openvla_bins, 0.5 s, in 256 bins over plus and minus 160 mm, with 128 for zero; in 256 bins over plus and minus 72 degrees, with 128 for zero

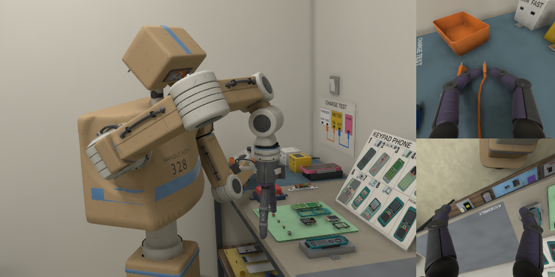R 143 190 972, 5 98 21, 30 -21 93, 126, tips 0 -74 146, 0 74 147. L 206 159 1949, 25 30 92, 97 0 -26, 18, tips 0 17 146, 0 -17 146. Base. Camera 581, -5 -98 -21

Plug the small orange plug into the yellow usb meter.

128 128 128 128 128 128 255 128 128 128 128 128 128 128 129 131 128 127 128 43 128 129 128 128 128 128 128 128 128
